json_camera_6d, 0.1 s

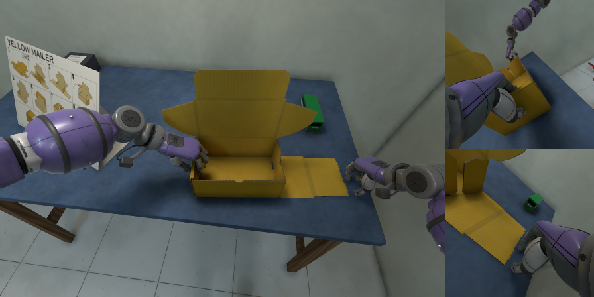R 382 106 641, 0 63 78, -13 -77 62, 18, tips 15 23 125, 15 69 125, 6 43 74, -10 40 66. L -78 61 622, 21 60 77, -98 13 17, 4, tips 15 -36 123, 23 -55 125, 5 -56 125, -13 -57 121. Base. Head 0 52. Camera 585, 0 -62 -79
{"right": {"position": [0.382, 0.106, 0.641], "rotation": [-0.991, 0.103, -0.081, -0.131, -0.773, 0.621], "gripper": 0.018, "thumb": [0.015, 0.023, 0.125], "index": [0.015, 0.069, 0.125], "middle": [0.006, 0.043, 0.074], "ring": [-0.010, 0.040, 0.066]}, "left": {"position": [-0.078, 0.061, 0.622], "rotation": [0.001, 0.788, -0.616, -0.978, 0.130, 0.165], "gripper": 0.004, "thumb": [0.015, -0.036, 0.123], "index": [0.023, -0.055, 0.125], "middle": [0.005, -0.056, 0.125], "ring": [-0.013, -0.057, 0.121]}, "base": [0.000, 0.000, 0.000], "head": [-0.002, 0.906]}

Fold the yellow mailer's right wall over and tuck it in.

{"right": {"position": [0.375, 0.107, 0.644], "rotation": [-0.987, 0.127, -0.100, -0.162, -0.768, 0.619], "gripper": 0.018, "thumb": [0.016, 0.024, 0.124], "index": [0.015, 0.070, 0.125], "middle": [0.006, 0.043, 0.075], "ring": [-0.010, 0.040, 0.066]}, "left": {"position": [-0.079, 0.063, 0.626], "rotation": [0.004, 0.787, -0.616, -0.978, 0.132, 0.162], "gripper": 0.000, "thumb": [0.014, -0.064, 0.111], "index": [0.020, -0.037, 0.117], "middle": [0.005, -0.046, 0.121], "ring": [-0.012, -0.052, 0.119]}, "base": [0.000, 0.000, 0.000], "head": [-0.002, 0.906]}
